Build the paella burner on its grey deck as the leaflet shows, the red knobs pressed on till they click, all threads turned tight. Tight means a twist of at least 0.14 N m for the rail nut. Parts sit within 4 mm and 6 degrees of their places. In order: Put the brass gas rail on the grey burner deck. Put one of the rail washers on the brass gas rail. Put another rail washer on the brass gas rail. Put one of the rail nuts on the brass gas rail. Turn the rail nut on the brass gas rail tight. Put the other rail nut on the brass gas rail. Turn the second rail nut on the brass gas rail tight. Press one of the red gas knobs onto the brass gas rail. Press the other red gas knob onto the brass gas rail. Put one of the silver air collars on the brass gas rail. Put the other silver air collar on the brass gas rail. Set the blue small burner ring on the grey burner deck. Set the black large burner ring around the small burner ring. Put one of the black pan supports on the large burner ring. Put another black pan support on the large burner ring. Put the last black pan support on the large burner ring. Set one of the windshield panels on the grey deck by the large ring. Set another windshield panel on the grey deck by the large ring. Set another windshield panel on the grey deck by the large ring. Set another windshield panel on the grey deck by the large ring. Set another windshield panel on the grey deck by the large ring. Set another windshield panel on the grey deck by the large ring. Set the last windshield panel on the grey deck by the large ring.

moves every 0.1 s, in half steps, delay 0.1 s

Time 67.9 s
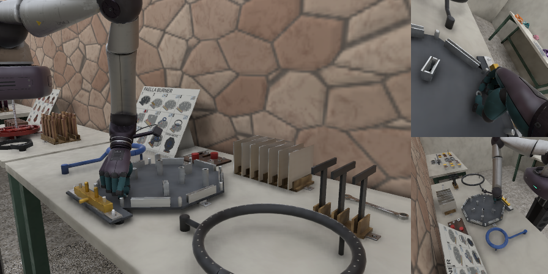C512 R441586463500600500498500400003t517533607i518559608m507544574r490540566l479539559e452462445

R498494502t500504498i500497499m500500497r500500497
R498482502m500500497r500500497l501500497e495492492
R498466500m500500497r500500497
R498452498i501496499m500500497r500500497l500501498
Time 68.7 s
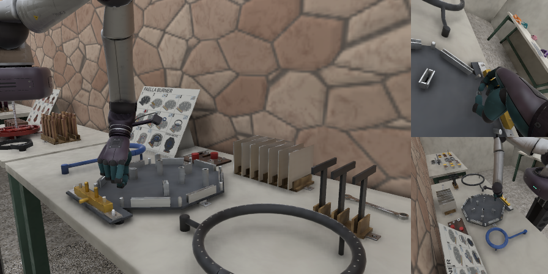C512 R441576461500600500496500400003t517534606i519559608m507544566r491541559l479541553e450453442

R499432396500526500500m500501499r499501498l500501499
R500472385500528500500
R500518387500528500500
R501556397500526500500
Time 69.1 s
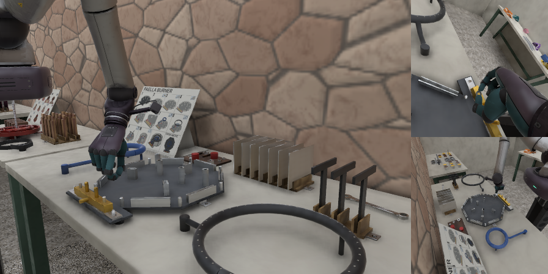C512 R442567445500600501482501402003t517534606i519559608m507545565r490542558l478542552e440440430

R500572420500520500500
R499570450e503562472
R497552474498506500500
R497530492
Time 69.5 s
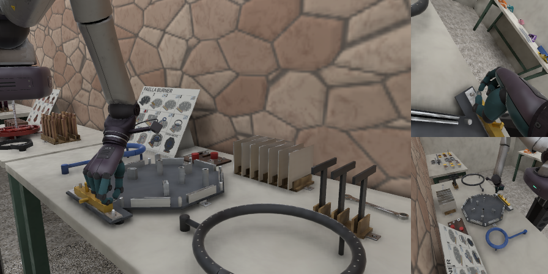C512 R442578433500600501472501404003t517534606i519559608m507545565r490542557l478542552e438446423

hold
hold
R498498500
hold
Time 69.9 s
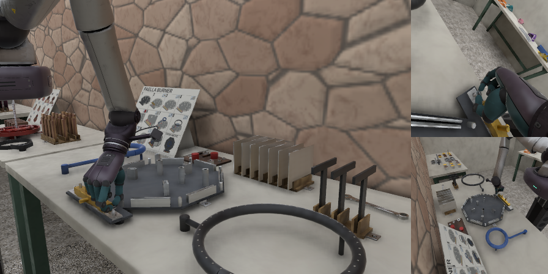C512 R442581432500600500472500404003t517534606i519559608m507545565r490542557l478542552e439450422

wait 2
R500498500
hold
R500500500
R500502500
R500504500
R498506500
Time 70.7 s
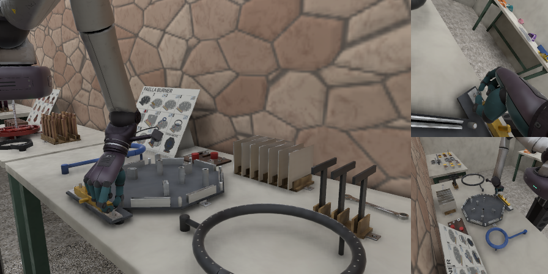C512 R442581432500600500472500404003t517534606i519559608m507545565r490542557l478542552e439451422

R498506500t501503499r500501500
hold
hold
hold
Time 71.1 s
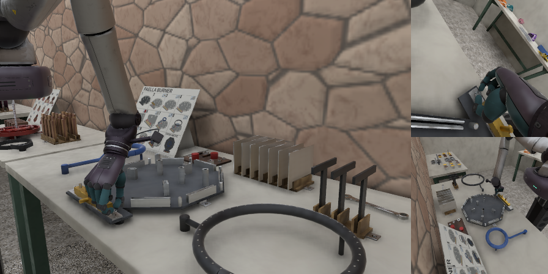C512 R442582432500600500472500404004t518533606i519559608m507545565r490542558l478542552e439452422

hold
R498500500
R498504500
R498508500
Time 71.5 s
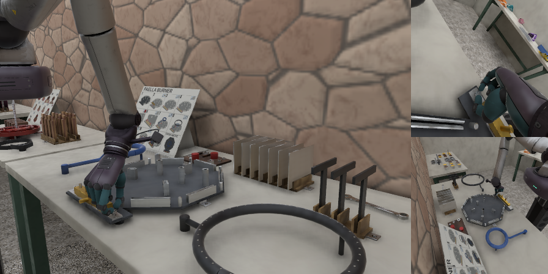C512 R442583432500600500472500404004t518533607i519559607m507545565r490542558l478542552e439452422

R498508500
R498508500
R498506500
R498504500
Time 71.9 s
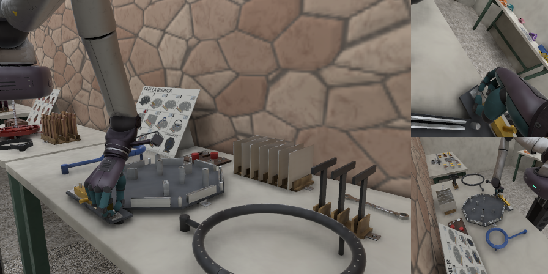C512 R442584432500600500472500404004t518533607i519559607m507545565r490542558l478542552e440454423

hold
hold
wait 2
Rt500501500i500499500
Rt500499500i500501500
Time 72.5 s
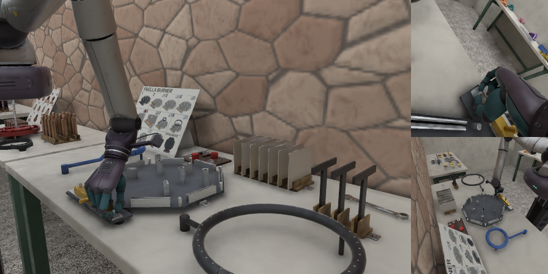C512 R442585432500600500472500404004t518533607i519559607m507545565r490542558l478542552e440454423

Rt500496500i500504500
Rt500495500i500506500
Ri499505500m500499504r500498503l500499502
Rm500499507r500498504l500498505
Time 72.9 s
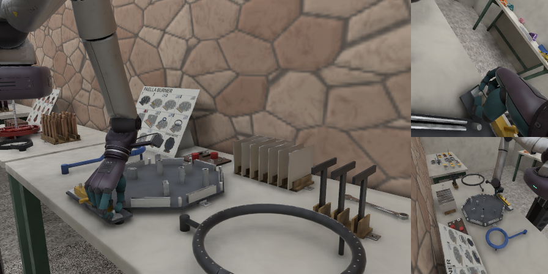C512 R442585432500600500472500404009t518530607i519562608m507545565r490542558l478542552e440454423

Rm500499507r500497504l500499503
R498494500r500498503l500500503
R498478500m499500503r500500502l500500502
R498458502r500500502
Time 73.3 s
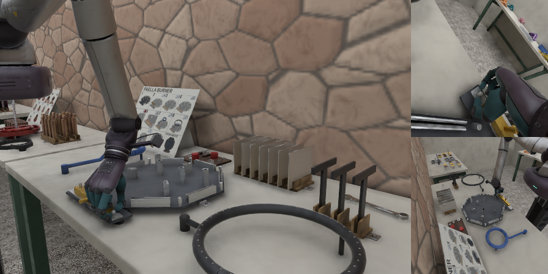C512 R442585432500600500472500404011t518528607i518565608m507543572r490539562l478540556e440454423

R501444508500494500500m500500501
R506440521500486500500r500500502l501500501e491450509
R514446555500466500500r500501501
R523454590500446500500r500501501
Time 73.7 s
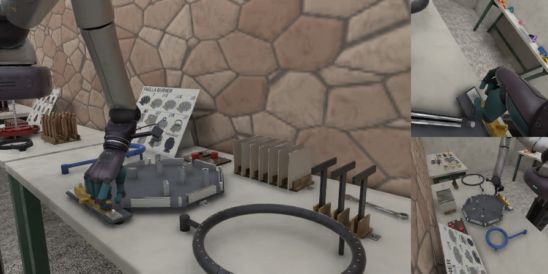C512 R443578433500600500474500403011t518528607i518565608m506543574r490539565l478540558e439448423

R535456625500426500500r500501501l500499501
R541458647500412500500e546478600
R542458658500404500500e543478606
R543458664500400498500e537478607
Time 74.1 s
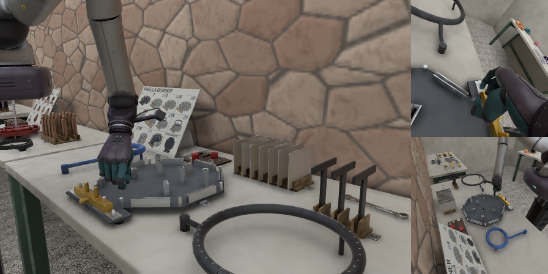C512 R448571450499600500508500400011t518528607i518565608m506543574r490540566l479539559e444443434

R543460664500400498500e529476604
R543464666502400498500
R543470664502400500500
R545476666502398500500
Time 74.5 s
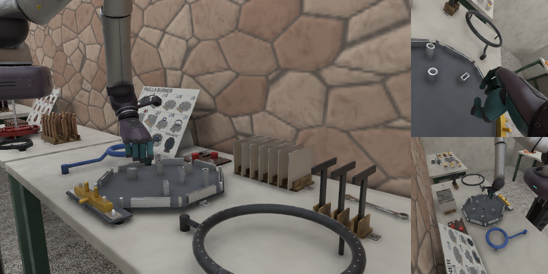C512 R455566475500600500559500419011t518528607i518565608m506543574r490540566l478539560e449440451

R545482664500398500500e506484576
R545488664500400500500
R545496664502400498500
R545502664502400498500
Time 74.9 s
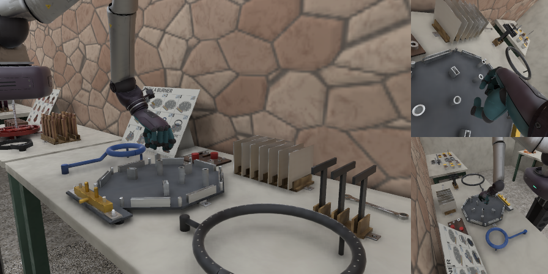C512 R462563502499600500592501462011t518528607i518565608m506543574r490540566l478539560e450437464

R545510664502398500500
R545516662502398500500e506520554
R547522662502398500500e508530555
R547526660502400500500e508534559
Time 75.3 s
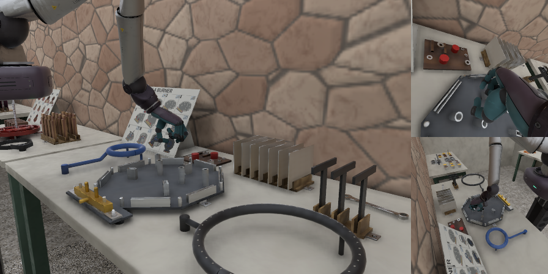C512 R470564528499600499599501516011t518528607i518565608m506543574r490540566l478539560e451437475

R547526660502400500500e507542568
R546528654502404500500
R540528635502416498500
R531532607502430498500
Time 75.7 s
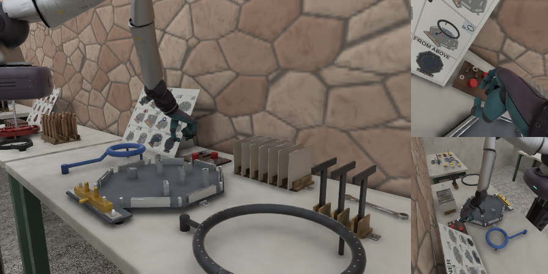C512 R477569553499600499576501565011t518528607i518565608m506543574r490540566l478539560e451443486

R521540568502454500500
R514544535502474500500
R507536511
hold
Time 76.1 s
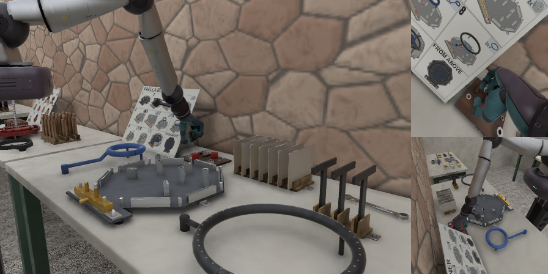C512 R481575568500600499553501585011t518528607i518565608m506543574r490540566l478539560e452451495

hold
hold
hold
hold
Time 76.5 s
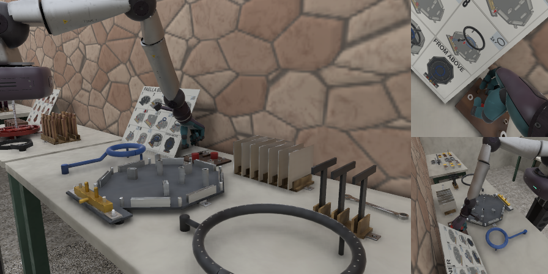C512 R482578568500600500551500586011t518528607i518565608m506543574r490540566l478539560e453454494

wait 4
R498510496
R498526496
R498542496
R498550498
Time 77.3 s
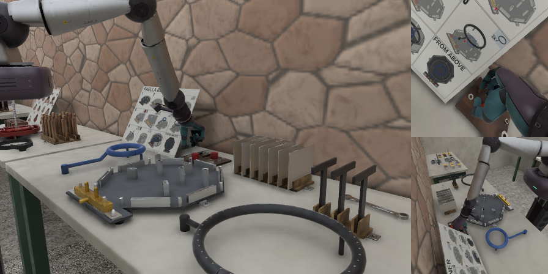C512 R482580568500600500552500586011t518528607i518565608m506543574r490540566l478539560e453456494

R500548498
R498538498
R500524498
hold
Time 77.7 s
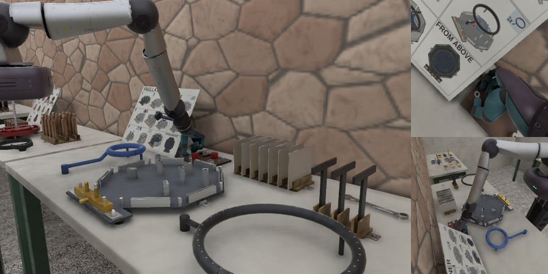C512 R482587568500600500552500586011t518528607i518565608m506543574r490540566l478539560e454464494

hold
Rt499501500
hold
Ri499501501
Rt500505500i500496501
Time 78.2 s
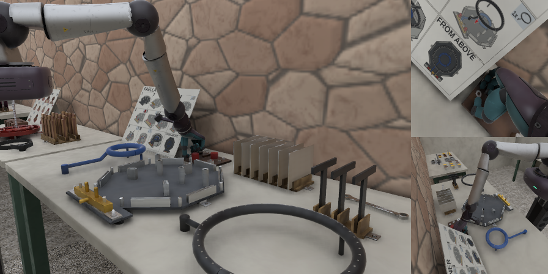C512 R482589568500600500551500586010t517529606i518565607m506543574r490540566l478539560e454465494

hold
Ri500496501
Ri500496501
Rt500501501i500496501
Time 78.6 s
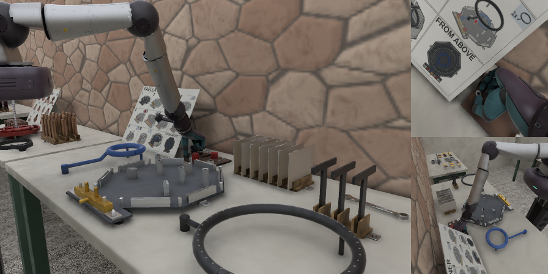C512 R482589568500600500552500586004t518533606i518561607m506543574r490540566l478539560e454465493

Rt500502500i501496500
Rt500503500i501496500
Rt500500499i500499499
Rt500502498i500496498m500500497r500500497l501500498
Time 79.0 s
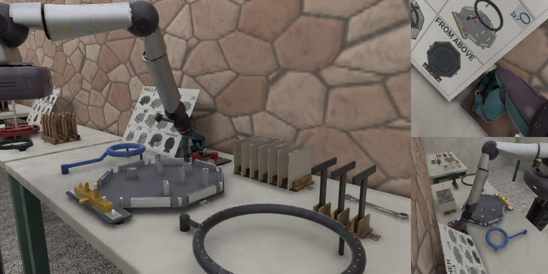C512 R482588568500600500552500586002t518534607i519559608m506543574r490540566l478539560e454465493

hold
R496500496m500500497r500500497l501500497
R496490496t500503499m500500497r500500497
R496476496m500500497r500500497l500500498
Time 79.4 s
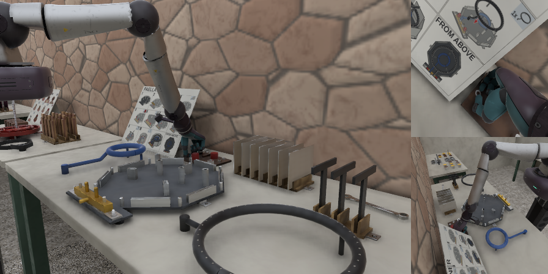C512 R482589568500600500552500586003t518534606i518559607m507543571r490540563l479539557e454465493

R498460496m500500497r500500497l500500498
R498446496500502500500m500500497l500501498
R484446484500512500500t500502499i500498499m500501498r500501499
R470450465500528500500m500501500e498448478
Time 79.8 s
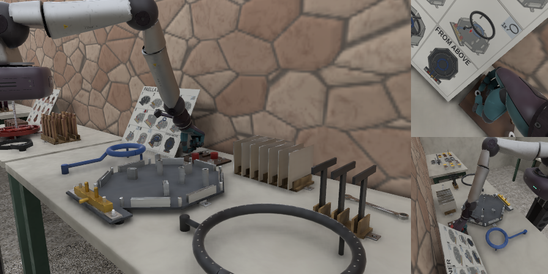C512 R482583568500600500552500585003t518534606i518559607m507543566r490540560l479540554e454461493

R447454435500550500500m500500501r500501500e501452456
R426454409500568500500e502456445
R410454391500584500500e502464443
R401452381500592500500
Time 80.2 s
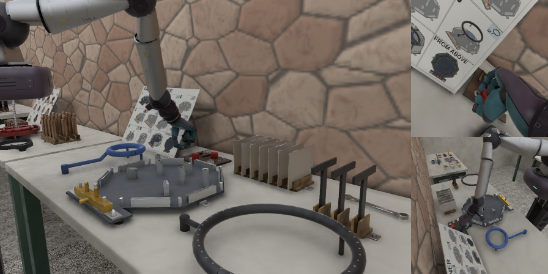C512 R473576558500600500573500568003t518534606i518559607m507544567r490541560l479540554e454453488

R397454376498596500500t500503499i500497499
R395456374498598500500
R395462374498598500500i501496499m500500499r499501499e502502484
R395468374498598500500t501504498m500501498l500501499e505520487
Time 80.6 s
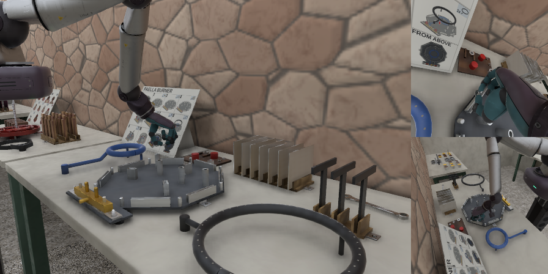C512 R458570540500600501597500523003t517534606i518559608m507544567r490541560l479540554e454448481

R395476374498598500500r500501498e509534487
R395482374498598500500l500501499e511548485
R395492374498598500500m500500499
R395500376498598500500
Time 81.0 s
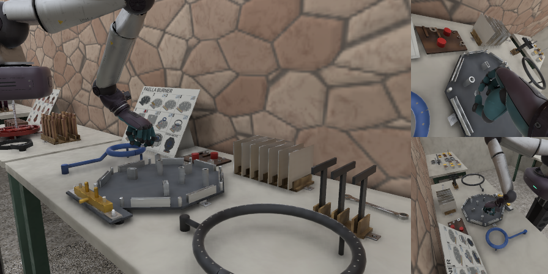C512 R441566520500600501596500471003t518534606i519558608m507545565r490542558l478541553e455452478

R395508376498598500500
R395514376498598500500e509588449
R395522374498600500500
R395526376498600500500
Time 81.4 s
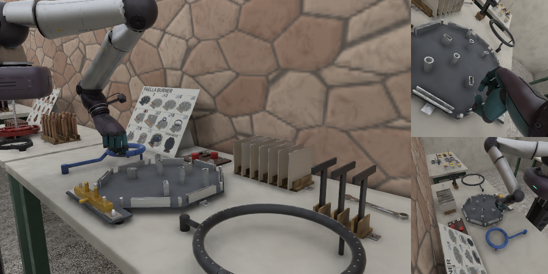C512 R425567501500600501568501427003t518534606i519558608m507545564r490542558l478541553e457463473

R395530378498598502500
R400530384498594502500e481572391
R411532399498582502500e477560394
R429534419498566500500e476550408
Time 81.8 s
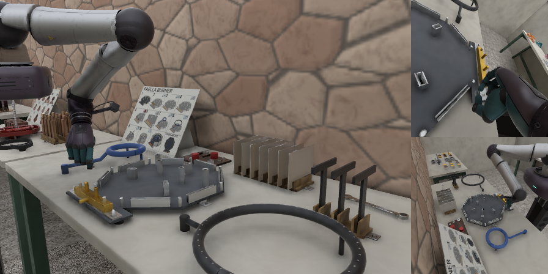C512 R410572482500600501522500402003t518534606i519558608m507545564r490542558l478541553e456476459

R452540447498544500500e482542440
R473544471e487540467
R487534487e495526488
hold
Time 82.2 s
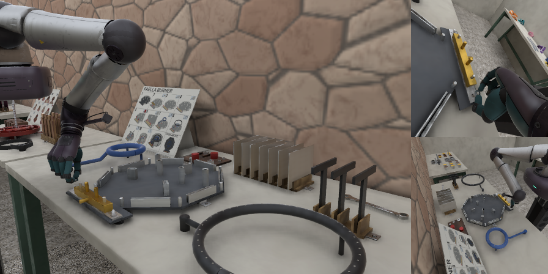C512 R402579474500600500498500400003t518534606i519558608m507545564r490542558l478541553e452483448

hold
Ri500495497
hold
hold
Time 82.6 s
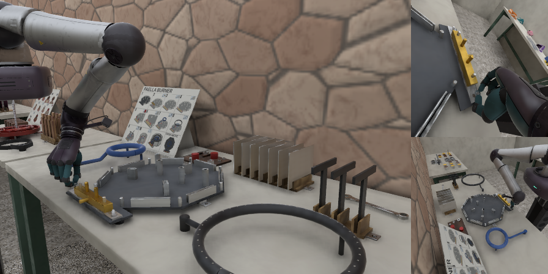C512 R402581473500600500497500400003t518534606i518558608m507545564r490542558l478541553e452485448

hold
hold
R498498502t500503499i501496498
Rt500502499i501497498m500500501r500500501l501499500
Rm500500502l501499501
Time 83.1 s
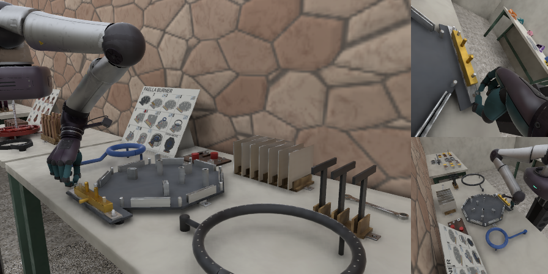C512 R402581474500600500497500400003t518533607i518558608m507545564r490542558l478541553e452485448

Rt500503499m500499503r500500502
Rl500500501
hold
hold
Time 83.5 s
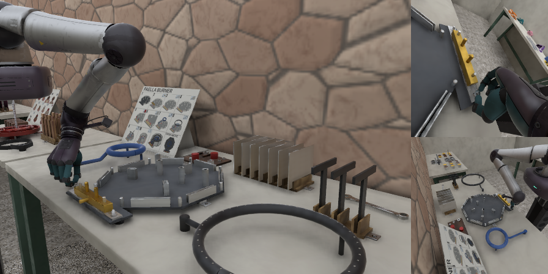C512 R402581474500600499497499400003t518533607i519558607m507544567r490542560l479541554e452486448

R496500498
R496502498
R496504498
R498504498
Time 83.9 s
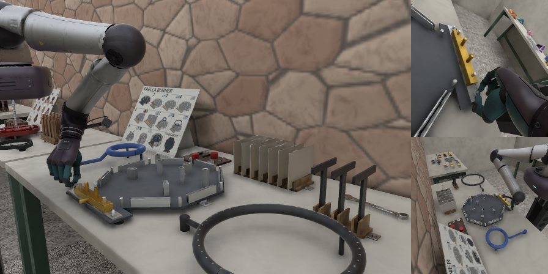C512 R402581474500600500497500400003t518533607i519558607m507544567r490542560l479541554e452486448

R498506498
R498506500
R498504500
hold
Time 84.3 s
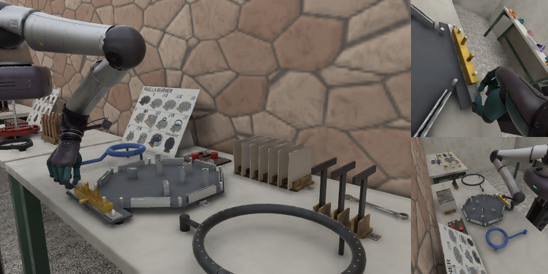C512 R402582474500600500497500400003t518533607i519558607m507544567r490542560l479541554e452487449

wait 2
R498500498
R498504498
R498508498
R498510500
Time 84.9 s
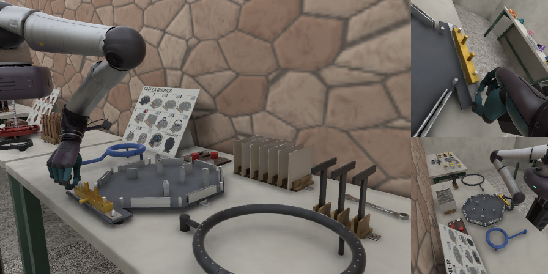C512 R402583474500600500497500400003t518533607i519558607m507544567r490542560l479541554e452487449

R498508500
R498508500
hold
hold
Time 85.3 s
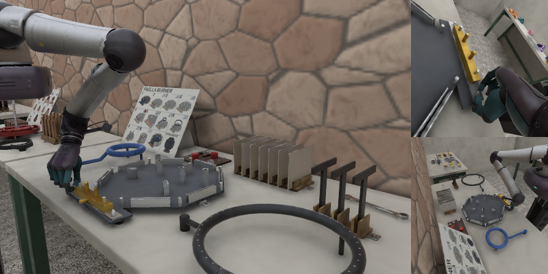C512 R401585474500600499497499400003t518533607i519558607m507544567r490542560l479541554e452488449

hold
Rt500502499i500498499l500500501
Rt500501500i500499500l500500501
Rt500499500i500501500l500500499
